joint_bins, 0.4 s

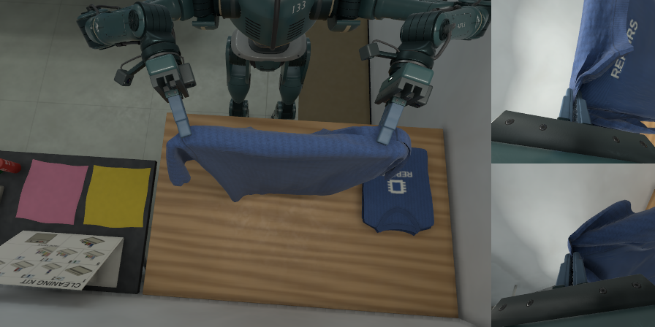R joints 115 50 -68 100 -111 63 -51, 555 -183 1511, 92 33 -20, -19 -7 -98, 3. L joints 127 51 -85 100 74 -54 -48, 558 176 1505, 92 -34 -21, -19 7 -98, 4. Torso joints 494. Base. Camera 726 -63 2018, -22 -2 -98, -3 100 -1

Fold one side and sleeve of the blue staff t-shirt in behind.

128 129 128 128 128 128 128 0 128 128 128 128 128 128 129 0 128 131 131 133
